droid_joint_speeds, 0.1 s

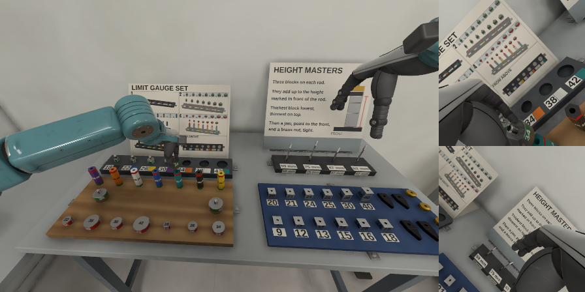R joints 96 55 -41 113 74 -111 46, 480 -291 303, 0 0 -100, 100 0 0, 96, tips 15 -12 123, 21 106 124, 4 106 125. L joints 94 33 -80 98 55 -78 60, 593 118 108, -1 0 -100, -99 10 1, 17, tips 15 -23 124, 15 -66 125, 6 -44 64. Torso joints 261. Base. Camera 174 -4 463, 81 -4 -59, -5 -100 0

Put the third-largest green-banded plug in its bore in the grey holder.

[0.04, -0.01, 0.01, -0.02, 0.01, -0.03, 0.00, 0.00, 0.000, 0.000, 0.000, 0.000, 0.000, 0.000, 0.000, 0.000, 0.000, -0.08, -0.44, -0.14, -0.99, -0.03, 0.49, -0.37, 0.98, 0.000, 0.000, 0.000, 0.000, 0.000, 0.000, 0.000, 0.000, 0.000, -0.010, 0.000, 0.000, 0.00]
